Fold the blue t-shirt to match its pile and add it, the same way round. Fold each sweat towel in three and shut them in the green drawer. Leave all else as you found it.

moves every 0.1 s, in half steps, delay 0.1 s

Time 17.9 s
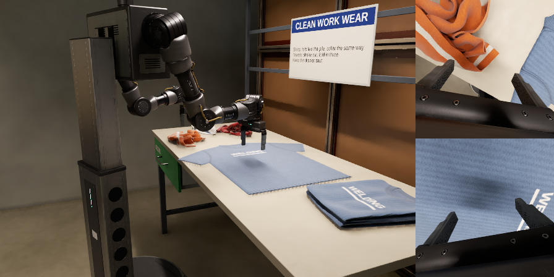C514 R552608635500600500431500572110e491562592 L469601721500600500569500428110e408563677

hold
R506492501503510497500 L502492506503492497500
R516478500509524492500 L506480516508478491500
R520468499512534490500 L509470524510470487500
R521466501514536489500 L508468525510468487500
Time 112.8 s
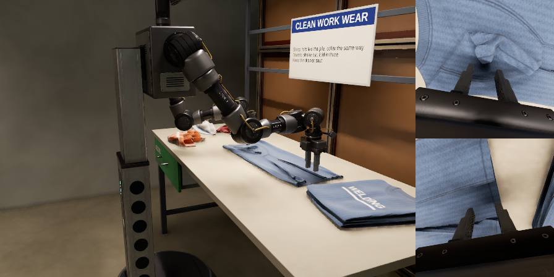C514 R606616578502600500537500407040e536570561 L548617685514599506537500407040e466583685

hold
R486506527500500500540 L490504500498498504540
R472510554500498503540 L479508499496498508540
R464512569500496503540 L472510500496498508540
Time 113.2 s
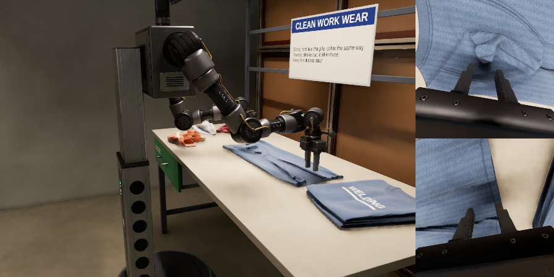C514 R605616579502600500537500407044e535571562 L548617685513599505537500407040e466582684

R464510569500498500532 L472510500496498508539
R464510569500498500500 L472510500495496509500
R467510566500498503500 L473508499495496509500
R467512566500498503500 L476508499496498511500
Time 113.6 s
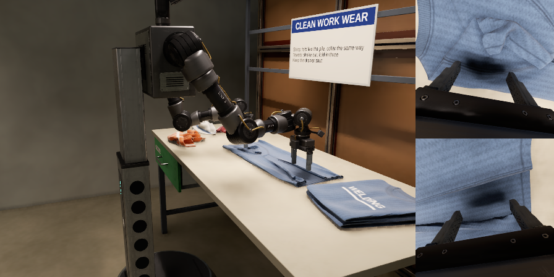C514 R598619594501600500539499408090e532572567 L542619685506600502539500408090e463583683

R469514562501498502500 L476512499498498510500
R478530542 L484526500
R492544515 L491536502
R498536501 L498528501
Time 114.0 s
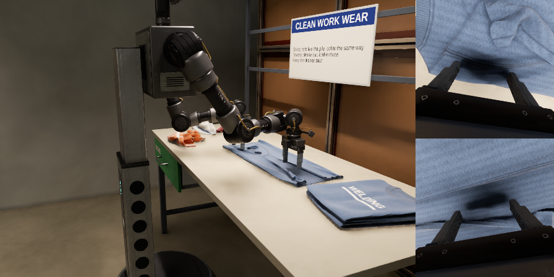C514 R592622606500600500540500408090e529573574 L537622685500600500540500409090e461584682

hold
hold
hold
R497500500
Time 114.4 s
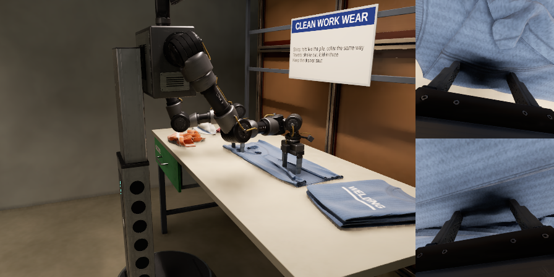C514 R592627606500600500540501408090e527573577 L537626685500600500540500408090e461584682

hold
hold
L500502500
R500502500
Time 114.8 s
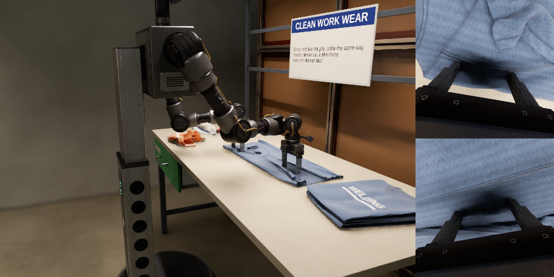C514 R591627606500600500540500408090e526574577 L537626685501600500540500408090e461584682

L500502500
R500502500 L500502500
R500504500 L500502500
L500502500
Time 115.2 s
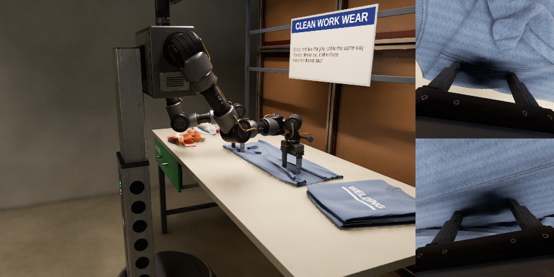C514 R591627606500600500540500408090e526574577 L537626685501600500540500408090e461584682

R500502500 L500504500
R504502502500496500500 L492504494498496501500
R507502505500488500500 L479504484498490501500
R509502508500484500500 L468502477500484500500
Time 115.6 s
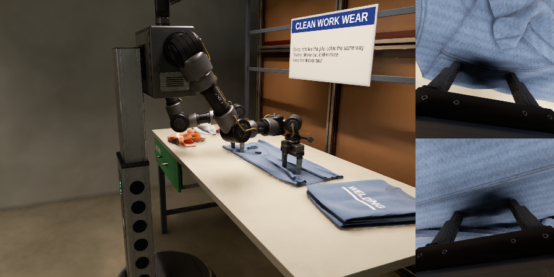C514 R592628606500600500542500409090e526573578 L536626685500600500542500409090e460584681

R510502510500482500500 L464502475500482500500
R510502512500482500500 L464502472500482500500
R511502514500482500500 L467502473500484500500
R511502514500482500500 L467502473501484502500
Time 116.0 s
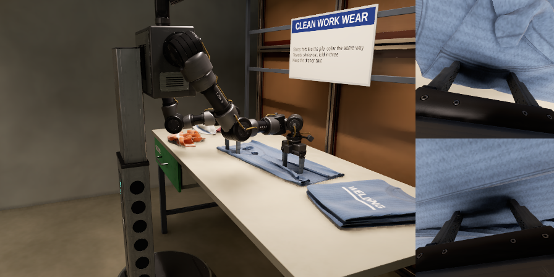C514 R594628608500600500553500415090e527572580 L529627679501600500553499415090e453586681

R510502515500482500500 L469502471501482502500
R510502515500482500500 L469502471500482500500
R510502515500482500500 L469504471498482501500
R507502515500482500500 L470502470498484501500
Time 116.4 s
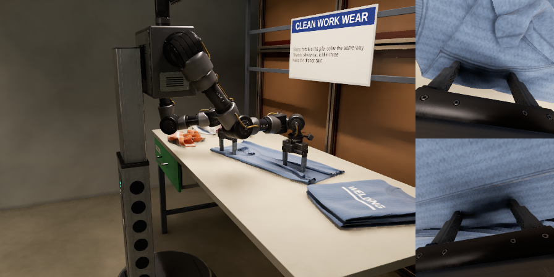C514 R596628611499600500563500423090e529570583 L522627673501600500564500423090e447587682

R507502518502482499500 L473502470498484501500
R508502519502484499500 L473502470501482502500
R508502519500484500500 L474502469501482502500
R505502519500482500500 L474502469500484500500
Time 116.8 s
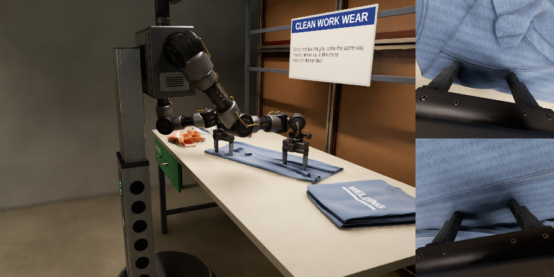C514 R597628615500600500572500431090e530569585 L517627667501600501573500432090e443588683

R504502520500482500500 L477502469498484501500
R504502520500482500500 L477502469498482501500
R505502522500482500500 L479502468500482500500
R505502522500482500500 L479502468500484500500
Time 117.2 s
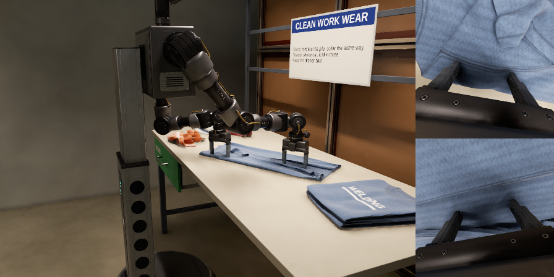C514 R598628619500600500581500441090e531567588 L512627660501600500581499441090e440588684

R502502522500482500500 L482502468500484503500
R501502517500486500500 L485502476500486503500
R500502510 L494502487
hold
